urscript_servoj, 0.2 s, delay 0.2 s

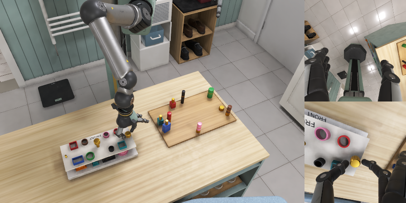R joints 35 135 -85 103 -44 26 19, 80 -712 91, 0 0 -100, 62 79 0, 31, tips 0 -25 145, 23 103 129, 0 23 146, -23 102 129. L joints 143 10 -118 97 -67 50 -96, 484 29 315, 0 0 -100, 0 -100 0, 126, tips 0 76 145, 23 -74 147, 0 -74 147, -23 -74 147. Torso joints 724. Base. Camera 256 -1425 1122, -6 66 -75, 100 10 0
servoj([0.6174, 2.3553, -1.4878, 1.7997, -0.7691, 0.4589, 0.3341]) # right
rq_move(193) # right
set_thumb([0.000, -0.025, 0.145]) # right
set_index([0.023, 0.103, 0.129]) # right
set_middle([0.000, 0.023, 0.146]) # right
set_ring([-0.023, 0.102, 0.129]) # right
servoj([2.4963, 0.1752, -2.0674, 1.6879, -1.1668, 0.8667, -1.6826]) # left
rq_move(0) # left
set_thumb([0.000, 0.076, 0.145]) # left
set_index([0.023, -0.074, 0.147]) # left
set_middle([0.000, -0.074, 0.147]) # left
set_ring([-0.023, -0.074, 0.147]) # left
set_torso([0.724])
set_base([0.000, 0.000, 0.0000])

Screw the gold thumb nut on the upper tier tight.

servoj([0.4593, 2.3683, -1.5045, 1.8155, -0.5776, 0.5024, -0.4484]) # right
rq_move(194) # right
set_index([0.023, 0.102, 0.129]) # right
set_ring([-0.023, 0.102, 0.130]) # right
servoj([2.4948, 0.1761, -2.0669, 1.6897, -1.1659, 0.8648, -1.6810]) # left
set_torso([0.725])
set_base([0.000, 0.000, 0.0003])
